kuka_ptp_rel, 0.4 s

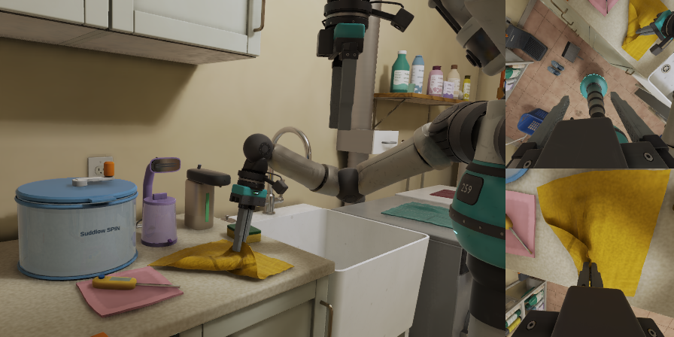R joints 45 39 -31 93 59 -102 71, 468 -217 55, 14 15 -98, -64 -74 -21, 2. L joints 129 26 -88 101 -52 101 -100, 301 26 349, 0 0 -100, 0 -100 0, 80. Torso joints 296. Camera 402 639 352, 5 -99 -13, -100 -5 4

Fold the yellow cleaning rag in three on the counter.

R: PTP_REL {A1 -7.73, A2 3.75, A3 5.21, A4 10.59, A5 -2.02, A6 0.51, A7 17.54}
R: GRIP(2.1)
